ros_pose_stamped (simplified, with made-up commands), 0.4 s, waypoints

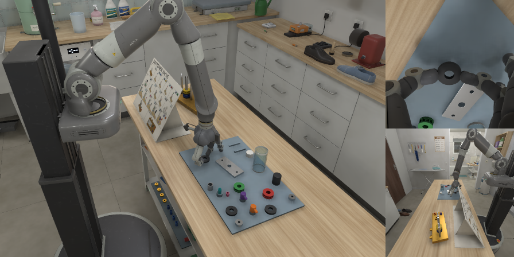R 499 -13 41, 0 0 -100, 66 75 0, 35, tips 0 -31 159, 30 99 174, 0 27 160, -30 100 174. Base. Camera 268 -1061 936, 14 81 -57, 99 -17 0
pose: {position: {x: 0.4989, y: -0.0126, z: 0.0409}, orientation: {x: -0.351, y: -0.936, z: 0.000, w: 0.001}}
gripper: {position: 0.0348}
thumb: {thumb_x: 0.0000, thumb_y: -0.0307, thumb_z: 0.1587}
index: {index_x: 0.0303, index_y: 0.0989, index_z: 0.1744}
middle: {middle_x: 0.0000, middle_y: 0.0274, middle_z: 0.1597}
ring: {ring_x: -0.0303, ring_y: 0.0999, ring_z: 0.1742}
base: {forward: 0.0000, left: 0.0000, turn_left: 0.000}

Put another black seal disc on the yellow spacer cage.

pose: {position: {x: 0.5059, y: -0.0007, z: 0.0455}, orientation: {x: -0.351, y: -0.936, z: 0.000, w: 0.001}}
gripper: {position: 0.0204}
thumb: {thumb_x: 0.0000, thumb_y: -0.0129, thumb_z: 0.1496}
index: {index_x: 0.0303, index_y: 0.0945, index_z: 0.1761}
middle: {middle_x: 0.0000, middle_y: 0.0023, middle_z: 0.1467}
ring: {ring_x: -0.0303, ring_y: 0.0948, ring_z: 0.1762}
